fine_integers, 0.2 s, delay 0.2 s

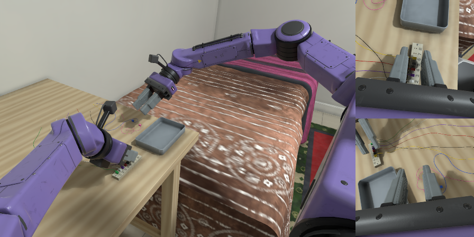R 648 -103 81, 13 83 -55, 99 -16 0, 30. L 550 46 41, 11 -69 -72, -99 -15 -1, 26. Camera 150 371 486, 50 -67 -54, -78 -62 5
64778,-10263,8057,-17674,-15150,-9575,2991,55018,4631,4114,19178,-16603,7857,2586

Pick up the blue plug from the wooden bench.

69749,-11325,5287,-18314,-16251,-8255,2990,56701,6641,7062,16935,-15260,9467,2590
